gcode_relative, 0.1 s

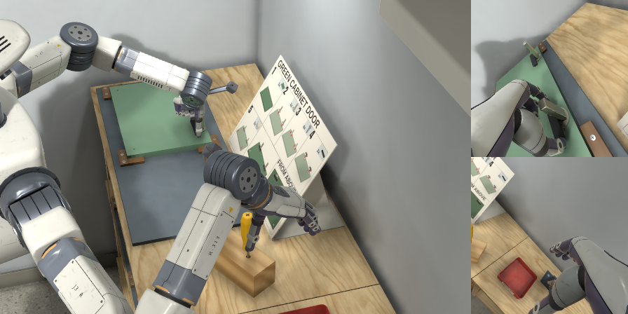R 435 -448 346, 0 0 -100, 100 0 0, 96, tips 15 -12 123, 21 106 124, 4 106 125, -13 107 122, -28 104 102. L 660 307 46, 0 2 -100, -27 -96 -2, 42, tips 16 -7 124, 15 -85 125, 6 -45 63, -10 -43 56, -22 -42 51. Base. Camera -156 -1297 1328, 40 68 -61, 86 -51 0

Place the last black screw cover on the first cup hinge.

T2 G91 G1 X0.0 Y0.0 Z0.0 A0.0 B0.0 C0.0 S27.7
T2 M100 (thumb) -1.2 15.0 1.9
T2 M100 (index) -1.5 -13.3 1.2
